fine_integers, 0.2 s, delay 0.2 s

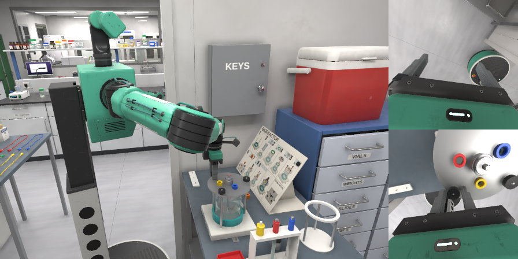R 387 -370 206, 0 0 -100, -30 -96 0, 35. L 482 627 130, 0 0 -100, 0 -100 0, 110. Base. Camera -71 -1137 736, 41 84 -35, 90 -44 -2
38671,-37004,20563,31046,-4705,71,3546,48219,62695,13018,31403,-7,-38,11000,0,0,0

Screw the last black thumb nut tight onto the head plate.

38721,-37021,20581,30129,8569,40,3546,48230,62693,13013,31414,-6,-45,11000,1,-1,-1
